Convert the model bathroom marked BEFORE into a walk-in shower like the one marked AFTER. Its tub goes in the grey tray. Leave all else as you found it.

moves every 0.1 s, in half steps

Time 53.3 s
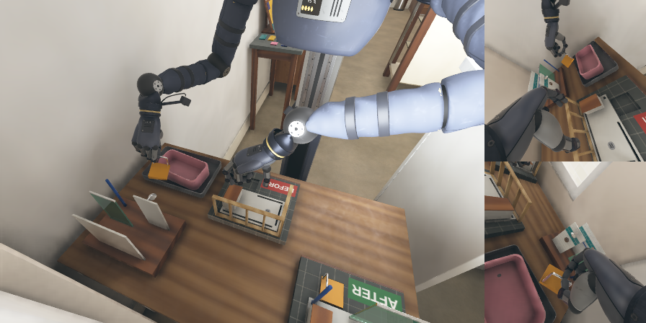C547 R427627374485599498506499400000t518537606i519551608m507545563r490543556l478542551e474591463 L500615338499600491599500484075t515498624i524408625m507409626r490459566l479461559e592532313

R583476516499464498500 L568448433506474500500
R589480516499464498500 L570452432506474500500e586456494
R596486513501464498500 L573458430506474500500e587458501
R598490512501464498500t501508496i502491493m500500499 L573460430508474500500e581462507
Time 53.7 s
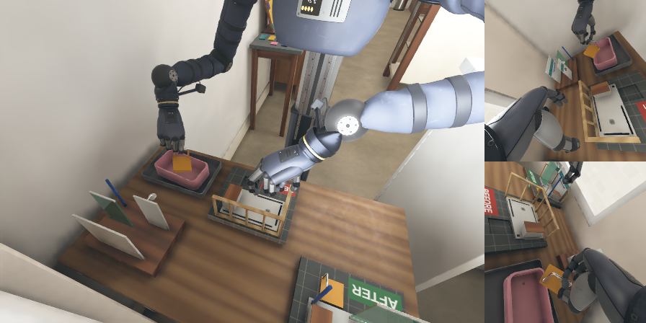C547 R446622377487599494532499405000t518537606i519551608m507545563r490543556l478542551e476590471 L515604324500600495600501503075t515498624i524408625m507409626r490459566l479461559e611524311

R599498508501464498500 L573468430508474500500e577470513
R598504506501464498500 L568474433506476500500e571472515
R596510503501464498500 L553484448504480499500
R591514500499464498500 L535490464502486499500
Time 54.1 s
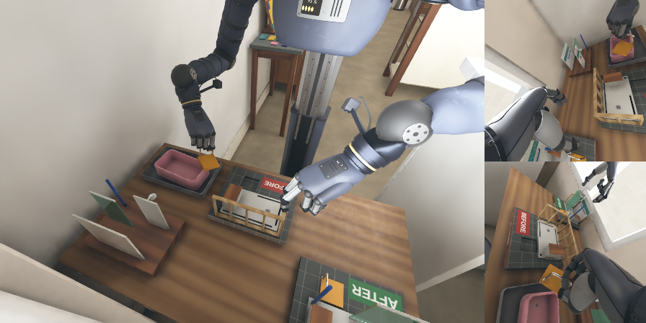C547 R467623378489599491556499417000t518537606i519551608m507545562r490543556l478542551e479589474 L529598311499600500598501520075t515498624i524408625m507409626r490459566l479461559e626518314

R586520496499464496500 L517498482
R578524494501464496500
R569528490501464498500
R564530486501464498500
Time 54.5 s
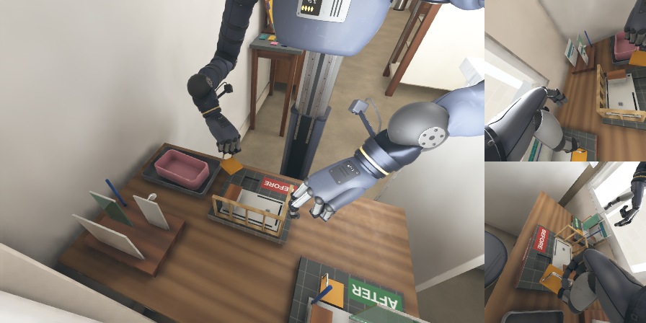C547 R485628377494599489576498435000t518537606i519551608m507545562r490543556l478542551e480590472 L531598309500600500597500523075t515498624i524408625m507409626r490459566l479461559e628517315

R554534483501464498500
R546536483501464498500
R534534482501468498500
R523530483500472500500
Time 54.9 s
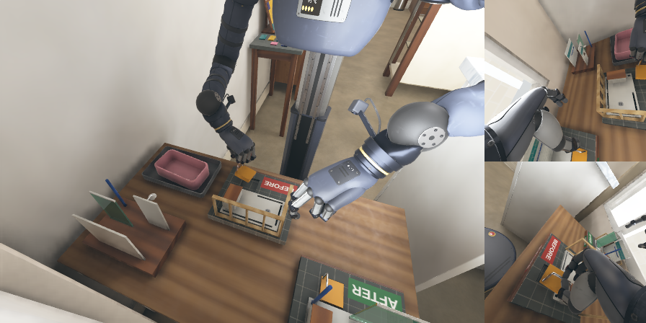C547 R495635374497599489590497456000t518537606i519551608m507545562r490543556l478542551e478592464 L531598309500600500597500523075t515498624i524408625m507409626r490459566l479461559e628517315

R512524487500480500500
R507518489501488498500
R503510495499494498500
hold
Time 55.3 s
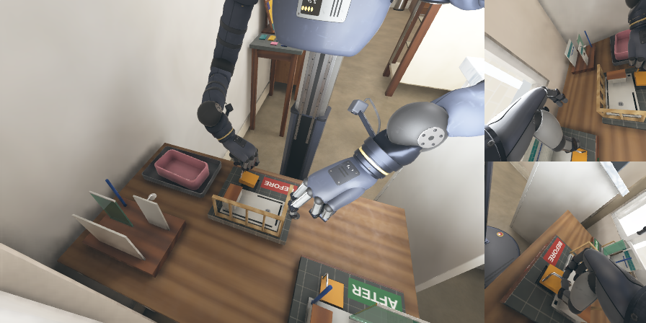C547 R497639371499599488594497467000t518537606i519551608m507545562r490543556l478542551e477592460 L531598309500600500597500523075t515498624i524408625m507409626r490459566l479461559e628517315

hold
hold
hold
R499502498504498501500t500508497i502490493
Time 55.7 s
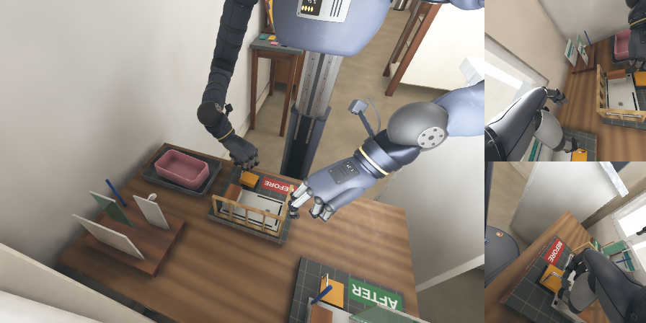C547 R497639371499599488594497467000t518537606i519551608m507545562r490543556l478542551e477592460 L531598309500600500597500523075t515498624i524408625m507409626r490459566l479461559e628517315

R499506496506496502500
R500512494506496502500
R499516496504496501500
R501516498504498501500
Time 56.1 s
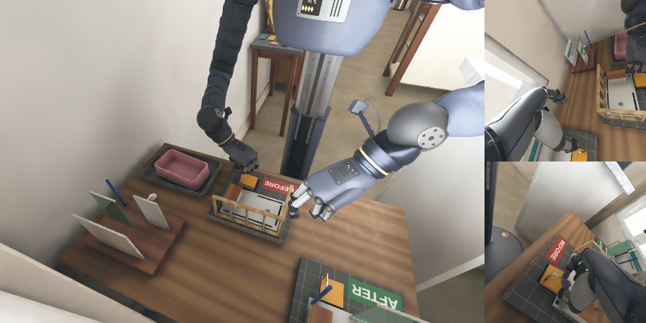C547 R497642370499600492595499469000t518537606i520551608m507545562r490543556l478542551e477593456 L531598309500600500597500523075t515498624i524408625m507409626r490459566l479461559e628517315

R501516498504500499500
R503512495503500497500
R505508495502500494500
R499508498501500490500
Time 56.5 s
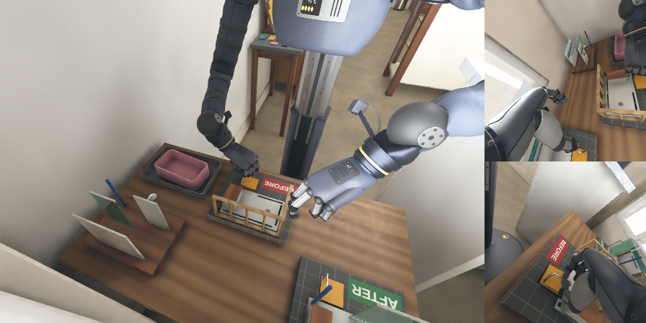C547 R498645370502600494595497469000t518537606i520551608m507545562r490543556l478542551e477593454 L531598309500600500597500523075t515498624i524408625m507409626r490459566l479461559e628517315

R490510499502500484500
R488510499503498482500
R490512499505498483500
R492510498503500488500
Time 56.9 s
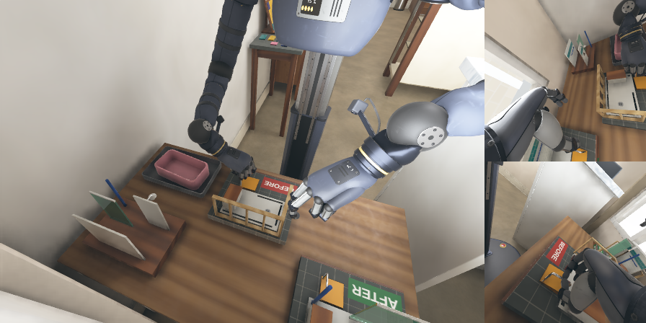C547 R496647370514599497594486470000t518537607i520551608m507545562r490543556l478542551e476593452 L531598309500600500597500523075t515498624i524408625m507409626r490459566l479461559e628517315

R494508498504500493500
hold
hold
hold
hold
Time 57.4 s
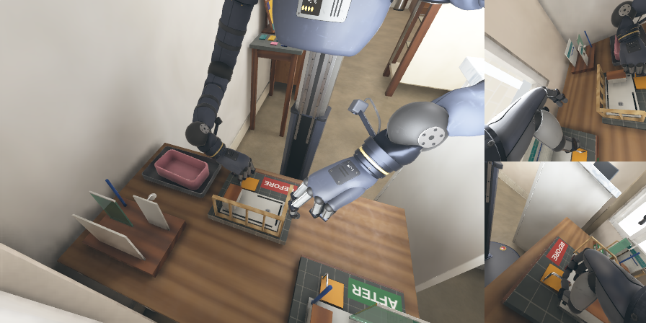C547 R495648369516599498594484470000t518537606i520551608m507545562r490543556l478542551e476593450 L531598309500600500597500523075t515498624i524408625m507409626r490459566l479461559e628517315

hold
Rt501504498i501495496
Rt500500501i500499500
Rt500498500i500501500
Rt500497500i500503500
R500502500t500495500i500504500
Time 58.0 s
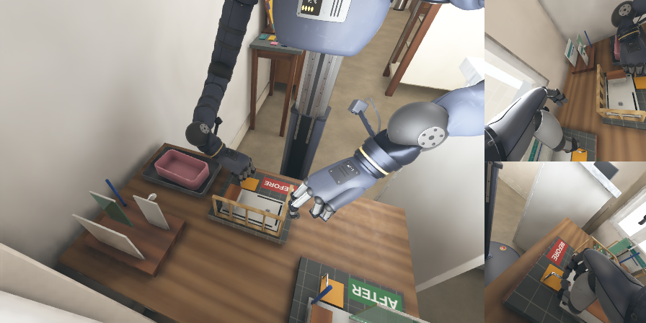C547 R495648369516599498594484470000t518535607i520552608m507545562r490543556l478542551e476593450 L531598309500600500597500523075t515498624i524408625m507409626r490459566l479461559e628517315

R500498500t500492500i499512500m500499503r500499502l500499501
R500486500t499490499i498516499m500499507r500497503l501497503
R500470500t499492500m500498507r500498506l500499504
R502450501t499496500i498507500m500499507r500499504l501498504
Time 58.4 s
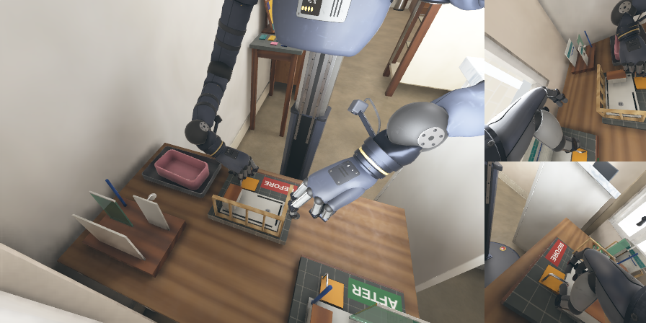C547 R495645369516599498594484470015t517525606i518567607m507543568r490540559l478540553e475592451 L531598309500600500597500523075t515498624i524408625m507409626r490459566l479461559e628517315

R502434501m500500505r500500503l501499506
R500434500m499501504r500500502
R500444500r500500502
R499468502r500500502
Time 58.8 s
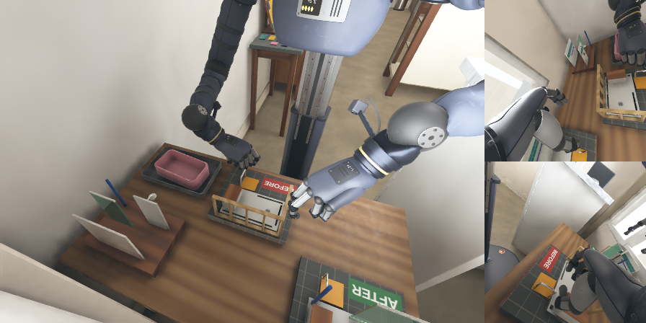C547 R495633369516599498594485470017t517524606i517569608m506543573r490540563l479539559e472591452 L531598309500600500597500523075t515498624i524408625m507409626r490459566l479461559e628517315

Rm500500501r500500502l500500501
R500500500r500500502
Rr500500502
hold
R501498496498500499500
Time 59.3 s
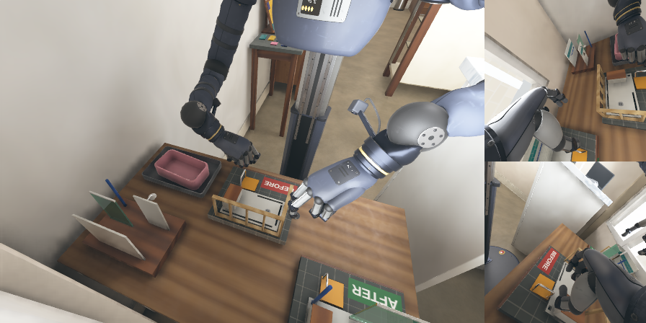C547 R495630369516599498594484470017t517524606i517569608m506544574r490540566l479539560e472591452 L531598309500600500597500523075t515498624i524408625m507409626r490459566l479461559e628517315

R504490486491502495500
R507480473484502491500
R509470459475504487500e497500495
R511458445465506482500e491496495
